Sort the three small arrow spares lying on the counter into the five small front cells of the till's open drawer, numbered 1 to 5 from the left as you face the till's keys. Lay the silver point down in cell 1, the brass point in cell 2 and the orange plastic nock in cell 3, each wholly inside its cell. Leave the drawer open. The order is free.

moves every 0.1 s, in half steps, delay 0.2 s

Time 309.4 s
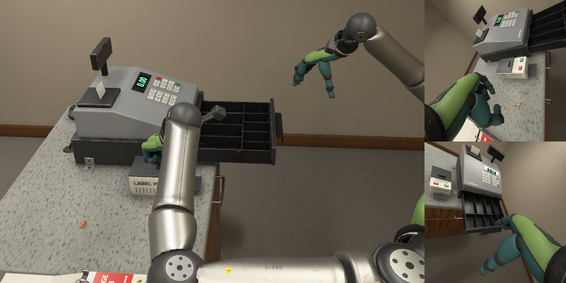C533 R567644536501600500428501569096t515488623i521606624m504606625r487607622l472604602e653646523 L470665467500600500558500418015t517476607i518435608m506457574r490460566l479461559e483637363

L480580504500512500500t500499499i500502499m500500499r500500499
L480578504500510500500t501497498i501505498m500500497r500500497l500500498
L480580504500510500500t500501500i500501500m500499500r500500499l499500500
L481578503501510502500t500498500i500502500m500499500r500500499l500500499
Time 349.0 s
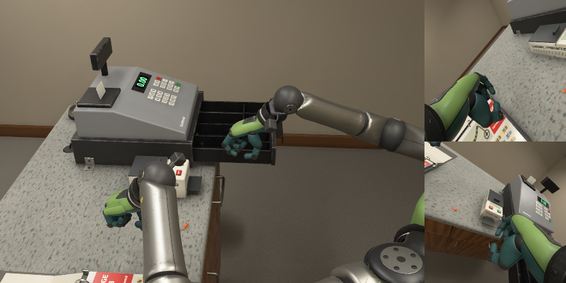C533 R515682504495600497406496533009t517530607i518564608m506543574r490540566l478539559e619667510 L449682440501600505587501450009t517470606i518436607m506457574r490460566l478461559e486648341

R422552448500486503500 L469482458
R423554447500488503500e447488459 L480488470
R425552449500488503500e450466466 L486492480
R433550455500492503500e452462465 L494496492
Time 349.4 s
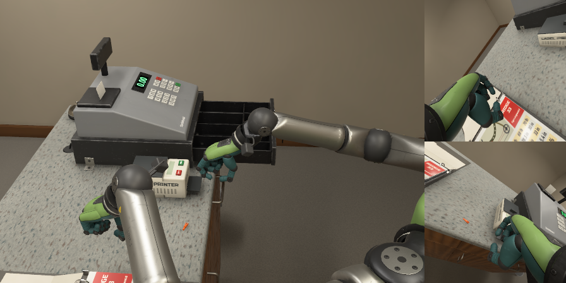C533 R496694491493600495403494522009t517530607i518564608m506543575r490540566l478539559e606669500 L440676427501600500583499445009t517470606i518436607m506457574r490460566l478461559e489647335

R441550458498496501500e453468461 L497500497
R453544466500498503500e462478461
R466538476500498503500e473490468
R480532486e483500477
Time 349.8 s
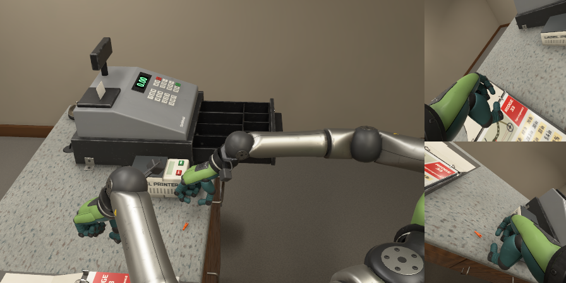C533 R482705481493600494402494517009t517530607i518564608m506543575r490540566l478539559e595662492 L438676425501600500583499445009t517470606i518436607m506457574r490460566l478461559e489647333

R491522492
R496512495
hold
hold
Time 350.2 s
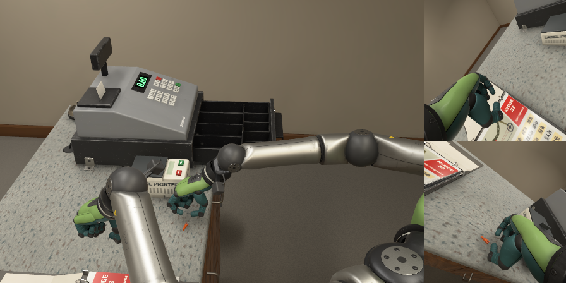C533 R478711478492600494401493516009t517530607i518564608m506543575r490540566l478539559e590661486 L438676425501600500583499445009t517470606i518436607m506457574r490460566l478461559e489647333

hold
R499500498
R499504496500502500500
R499506493500504500500
R499506493500506500500
R498506491500506500500
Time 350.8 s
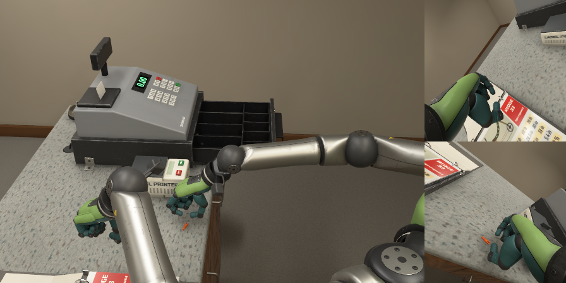C533 R477712477492599494402493516009t517530607i518564608m506543575r490540566l478539559e590662486 L438676425501600500584499445009t517470606i518436607m506457574r490460566l478461559e489647333

R498508491500506500500
R498508494500506500500
R498508494500506500500
R499508496500506500500
